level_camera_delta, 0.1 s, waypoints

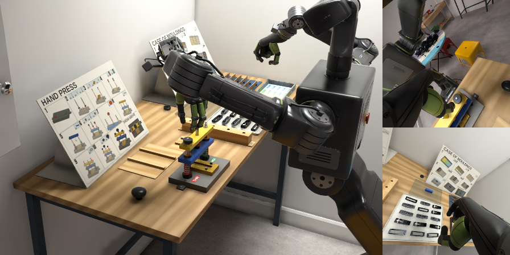R 298 595 1808, 0 100 0, -70 0 71, 15, tips 17 26 106, 17 68 108, 7 44 74, -10 40 66, -21 39 60. L 7 622 1328, 0 100 1, -65 0 76, 37, tips 15 -21 125, 24 -73 125, 7 -73 125, -10 -40 66, -21 -39 59. Base. Camera 828, 1 43 90, 100 -2 0

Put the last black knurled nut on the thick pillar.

R500499499500499500499t500500501i500500500m500500500r500500500l500500500 L501466500500499500501t500500500i500500500m499500500r500500500l500500500 B500500500
